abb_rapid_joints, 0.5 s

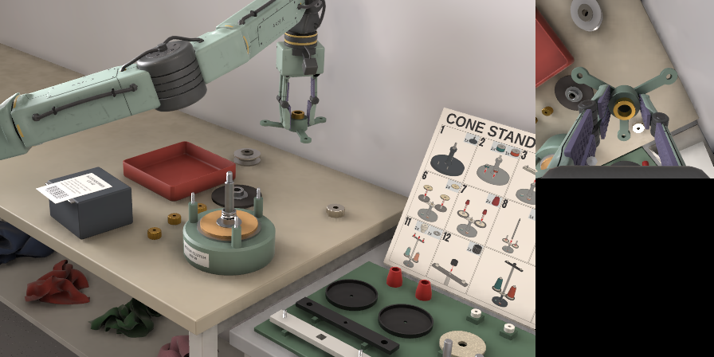R joints 50 107 -88 59 104 -101 -45, 828 -206 947, 0 0 -100, 83 -56 0, 38. Torso joints 591. Base. Camera -433 -1293 1571, 67 62 -42, 69 -73 2
MoveAbsJ [49.7,107.2,-87.6,58.8,103.8,-100.5,-45.2], vmax, fine, tool0;
g_MoveTo 38.0;
Set_torso [590.9];
Set_base [0.0,0.0,0.0];

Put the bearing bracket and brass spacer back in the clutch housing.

MoveAbsJ [65.4,112.1,-80.4,74.4,109.3,-104.3,-42.6], vmax, fine, tool0;
g_MoveTo 29.6;
Set_torso [591.9];
Set_base [-0.1,0.0,0.0];
